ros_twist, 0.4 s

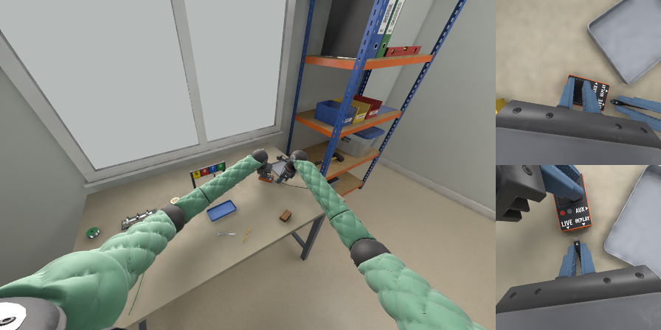R 944 -6 777, 9 41 -91, 98 -21 0, 10. L 979 90 793, 47 -9 -88, -18 -98 0, 16. Camera 147 18 1479, 78 16 -60, 20 -98 0

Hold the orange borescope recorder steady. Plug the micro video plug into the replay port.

right_twist: {linear: {x: 0.040, y: 0.010, z: 0.002}, angular: {x: 0.00, y: 0.00, z: 0.00}}
right_gripper: {position: 0.000}
left_twist: {linear: {x: 0.000, y: 0.000, z: 0.000}, angular: {x: 0.00, y: 0.00, z: 0.00}}
left_gripper: {position: 0.016}
